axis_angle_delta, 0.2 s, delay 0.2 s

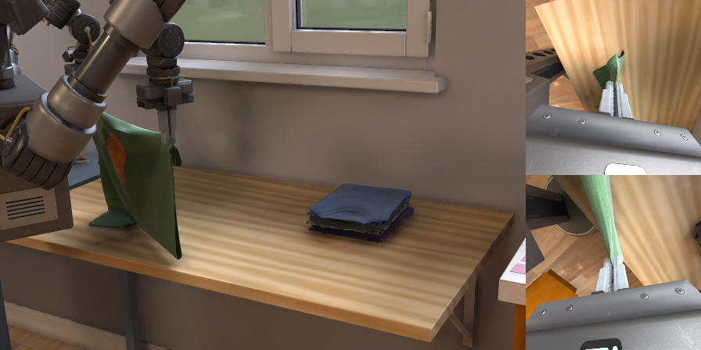R 360 -133 281, 0 0 -100, 99 13 -1, 4. L 303 287 278, -1 0 -100, 99 13 -1, 3. Base. Camera -131 -1582 662, 42 86 -30, 89 -45 -4

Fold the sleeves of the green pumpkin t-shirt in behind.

right position: 1.7 0.3 -3.2; rotation: 0.22 -0.75 0.62 0.2; gripper: 0.0
left position: 1.7 0.4 -3.0; rotation: -0.08 -0.73 0.68 0.5; gripper: 0.1
base: 0.0 0.0 0.0
